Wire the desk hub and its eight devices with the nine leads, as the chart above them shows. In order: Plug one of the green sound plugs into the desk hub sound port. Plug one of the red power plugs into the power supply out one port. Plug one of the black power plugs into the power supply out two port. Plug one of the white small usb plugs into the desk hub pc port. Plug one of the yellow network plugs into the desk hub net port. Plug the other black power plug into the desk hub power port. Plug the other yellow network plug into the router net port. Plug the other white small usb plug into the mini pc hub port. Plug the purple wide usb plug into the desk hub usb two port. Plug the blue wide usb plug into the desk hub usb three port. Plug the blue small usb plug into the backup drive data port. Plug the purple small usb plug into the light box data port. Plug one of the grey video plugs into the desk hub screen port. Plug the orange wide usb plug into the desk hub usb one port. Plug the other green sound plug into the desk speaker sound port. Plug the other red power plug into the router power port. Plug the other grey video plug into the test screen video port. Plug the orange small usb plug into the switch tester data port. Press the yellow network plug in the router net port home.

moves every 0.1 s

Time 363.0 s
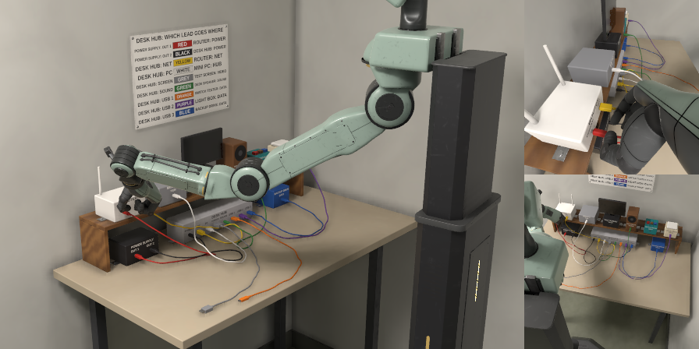C519 R398706753455584530573516566004t522539629i524574630m508552589r486548580e489663701

R499505496512496492500
R499507497512496493500
R498509498508497495500
R498511500505499497500
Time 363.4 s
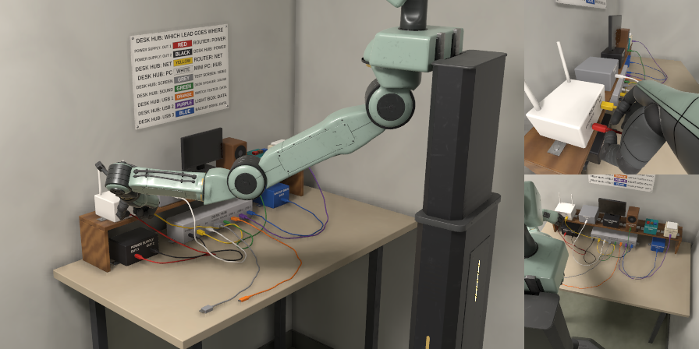C519 R398709753461583540571499571004t522539629i524574630m508552589r486548580e487660697

R499508500
R500503500
hold
hold
Ri500499500
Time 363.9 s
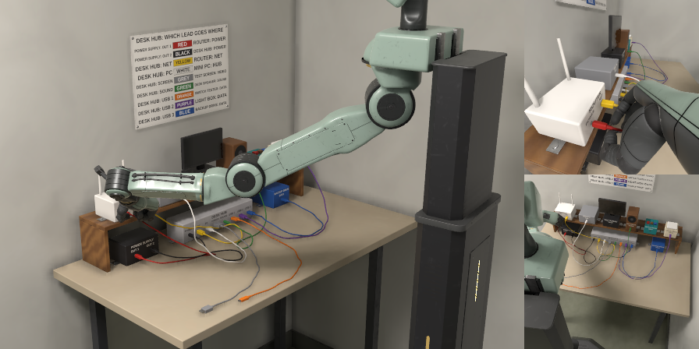C519 R398711753462583541571498571004t522539629i524574630m508552589r486548580e486658697

Rt500504500i501495500
hold
Rt500504500i501495500
Rt500503500i500495500
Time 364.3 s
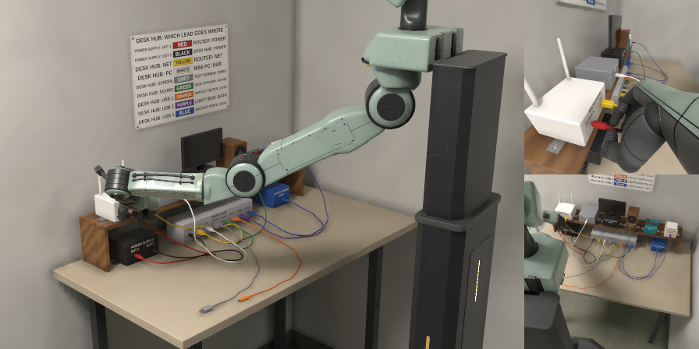C519 R398711753462583541571498571000t522543629i525568631m508552590r486548580e486658697

Rt500503500i500495500
Rt500503500i500495500
Rt500501499i500498499
Rt501505497i501494497m500500497r500500497
Rt501509495i502491495m500499496r500500496
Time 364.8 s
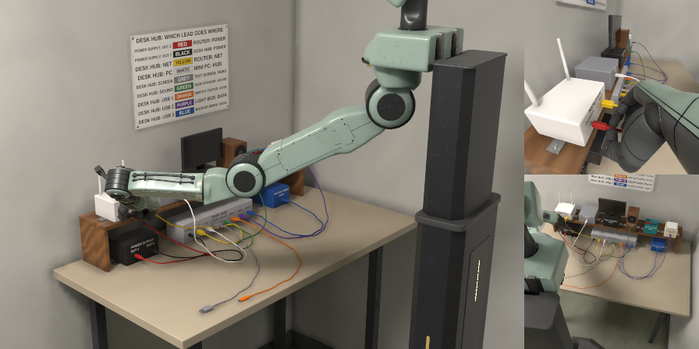C519 R398711753462583541571498571000t522544629i525565631m508552589r486548579e486658697

Rt501510495
R500498500i502491495m500500496r500500496
Rm500500496
R499498501t501506497i501494497m500500496r500500497
